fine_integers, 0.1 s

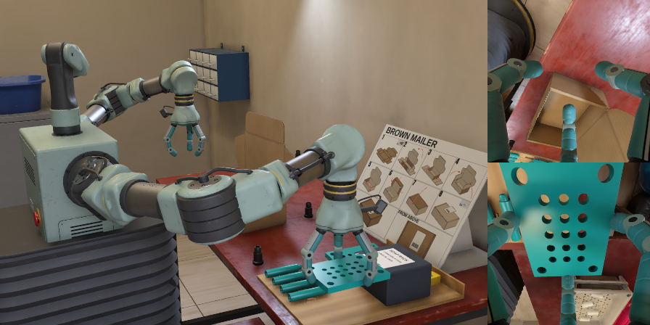R 398 -534 118, 0 0 -100, -59 -80 0, 104, tips 0 -66 146, 51 27 147, -49 27 147. L 440 309 171, 0 0 -100, 55 83 0, 67, tips 0 41 144, 36 -20 144, -36 -20 144. Base. Camera -209 -1326 604, 44 86 -26, 88 -47 -3
39798,-53379,11820,29814,-9830,-26,10411,0,-6615,14631,5147,2740,14678,-4889,2670,14662,43955,30924,17058,9057,30076,18,6686,0,4139,14360,3607,-2041,14391,-3611,-2036,14368,0,0,0

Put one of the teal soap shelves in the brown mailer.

39826,-52542,12156,29770,-9954,-34,8911,0,-5261,14732,3834,1562,14581,-3839,1779,14564,43955,30954,17054,9054,30070,0,6653,0,4120,14358,3603,-2025,14399,-3607,-2021,14375,-2,-4,2
